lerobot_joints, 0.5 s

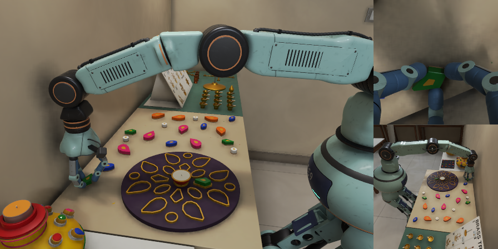R joints -7 70 33 -1 68 -22, 672 94 781, 0 1 -100, 87 49 1, 25, tips 0 -20 147, 17 10 147, -18 10 147. Torso joints 249. Base. Camera 350 611 1209, 10 -90 -43, -99 -12 3
{"j1.pos": -7.4, "j2.pos": 70.1, "j3.pos": 32.8, "j4.pos": -0.6, "j5.pos": 68.0, "j6.pos": -21.8, "grip.pos": 17, "thumb_x.pos": 0.0, "thumb_y.pos": -20.3, "thumb_z.pos": 146.8, "index_x.pos": 17.0, "index_y.pos": 9.7, "index_z.pos": 146.8, "middle_x.pos": -18.0, "middle_y.pos": 10.5, "middle_z.pos": 146.7, "t1.pos": 249.1, "forward.pos": 0.0, "left.pos": 0.0, "turn_left.pos": 0.0}

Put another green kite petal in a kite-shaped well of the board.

{"j1.pos": -7.4, "j2.pos": 66.6, "j3.pos": 37.0, "j4.pos": -0.6, "j5.pos": 67.2, "j6.pos": -21.7, "grip.pos": 4, "thumb_x.pos": 0.0, "thumb_y.pos": -9.5, "thumb_z.pos": 142.2, "index_x.pos": 3.6, "index_y.pos": 1.7, "index_z.pos": 140.2, "middle_x.pos": -4.4, "middle_y.pos": 2.6, "middle_z.pos": 140.1, "t1.pos": 249.1, "forward.pos": 0.0, "left.pos": -0.1, "turn_left.pos": 0.0}
